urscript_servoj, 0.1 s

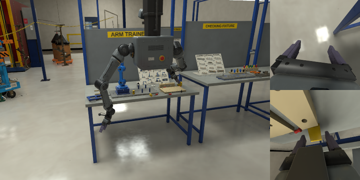R joints 37 34 -21 50 -42 -84 -42, 550 -565 815, -9 -57 -81, 99 -16 0, 68. L joints -13 41 -47 69 -6 -54 -60, 133 465 519, -8 46 -88, 87 -40 -28, 94. Torso joints 451. Base. Camera -1515 557 1456, 92 -24 -31, -26 -97 -2
servoj([0.6506, 0.5878, -0.3724, 0.8725, -0.7350, -1.4709, -0.7345]) # right
rq_move(70) # right
servoj([-0.2240, 0.7103, -0.8168, 1.2019, -0.1115, -0.9493, -1.0412]) # left
rq_move(0) # left
set_torso([0.451])
set_base([0.000, 0.000, 0.0000])

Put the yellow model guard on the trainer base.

servoj([0.6585, 0.5893, -0.3903, 0.8522, -0.7204, -1.4515, -0.7395]) # right
